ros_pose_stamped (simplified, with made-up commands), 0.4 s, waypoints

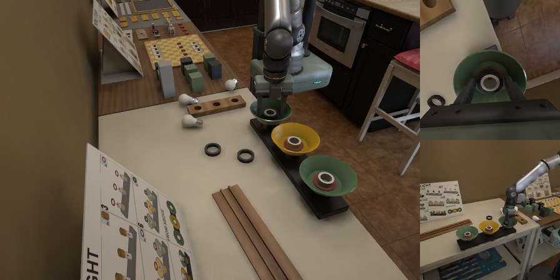R 402 -263 903, 1 1 -100, 32 95 1, 59. Base. Camera 1055 -657 1424, -73 21 -65, 30 95 -3
pose: {position: {x: 0.4021, y: -0.2628, z: 0.9028}, orientation: {x: 0.164, y: 0.987, z: 0.003, w: 0.002}}
gripper: {position: 0.0595}
base: {forward: 0.0000, left: 0.0000, turn_left: 0.000}

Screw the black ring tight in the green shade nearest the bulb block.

pose: {position: {x: 0.4026, y: -0.2632, z: 0.9020}, orientation: {x: -0.271, y: 0.963, z: 0.003, w: 0.005}}
base: {forward: -0.0001, left: 0.0000, turn_left: 0.000}
